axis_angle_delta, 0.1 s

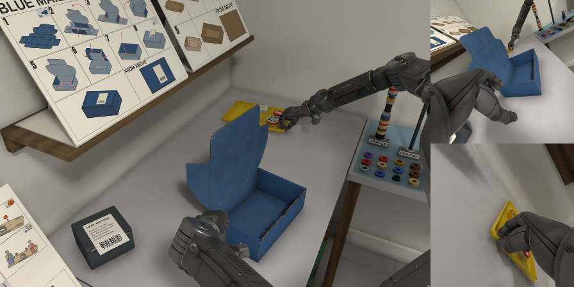R 464 -631 777, 20 -18 -96, 98 -3 21, 0, tips 13 38 103, 19 48 105, 4 48 105, -8 34 52, -18 33 47. L 505 131 911, -11 -29 -95, -23 94 -26, 60, tips 13 -3 104, 18 -75 105, 3 -76 105, -11 -77 102, -23 -78 91. Base. Camera 359 652 1507, 25 -80 -54, -95 -30 0

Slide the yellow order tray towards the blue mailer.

right position: -2.4 5.6 0.1; rotation: 0.31 0.17 -0.94 1.5; thumb: 0.3 2.5 -1.5; index: -0.2 -1.4 -0.6; middle: 0.0 -1.3 -0.7; ring: 0.0 0.0 -0.1; little: 0.1 0.0 -0.1
left position: 0.0 0.0 0.0; gripper: 6.0; thumb: 0.0 0.0 0.0; index: 0.0 0.0 0.0; middle: 0.0 -0.1 0.0; ring: 0.0 0.0 0.0; little: 0.0 -0.1 0.0
base: 0.0 0.0 0.0
